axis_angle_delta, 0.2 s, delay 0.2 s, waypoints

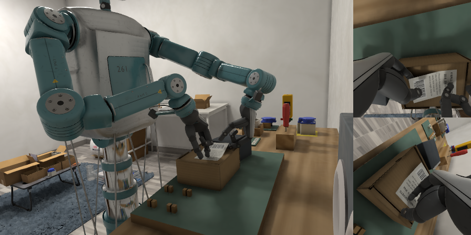R 420 -58 900, 33 -24 -91, 12 97 -21, 12, tips 15 27 125, 15 65 125, 6 43 75. L 451 40 912, -76 -44 -47, -33 -35 88, 6, tips 15 -33 124, 15 -65 125, 7 -43 70. Base. Camera 701 -682 1139, -50 85 -18, 87 49 -8

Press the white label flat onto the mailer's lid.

right position: -0.1 -0.3 -0.6; rotation: -0.76 0.64 -0.09 1.0; gripper: 1.8; thumb: 0.0 0.0 -0.1; index: 0.0 1.1 0.2; middle: 0.0 0.0 0.0
left position: 0.5 1.2 0.2; rotation: 0.79 -0.15 0.60 0.1; gripper: 0.7; thumb: 0.0 0.0 0.0; index: -0.1 0.2 0.1; middle: 0.0 0.0 0.4
base: 0.0 0.0 0.0
